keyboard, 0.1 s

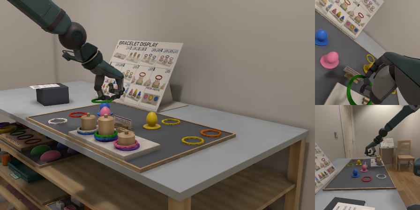R -142 232 1037, 3 100 2, 83 -3 56, 0, tips 18 37 106, 19 54 108, 7 45 65. Base. Camera 1135, 0 23 97, 100 0 0

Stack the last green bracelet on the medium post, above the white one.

> a10 s12 e1
